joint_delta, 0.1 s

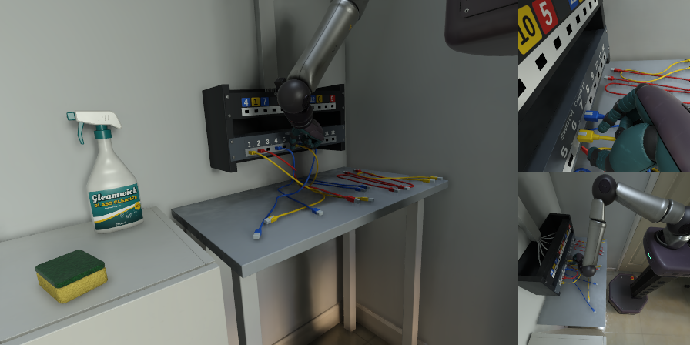R joints 9 80 37 95 61 -82 30, 598 17 933, 70 -9 -71, -12 -99 0, 9, tips 15 30 124, 15 64 125, 6 43 73, -10 40 66, -22 39 59. Torso joints 870. Base. Camera -43 588 1031, 82 -53 -20, -56 -83 -8

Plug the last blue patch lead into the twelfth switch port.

R501497501506501498502499t500500500i500499500m500500501r500500500l500500500
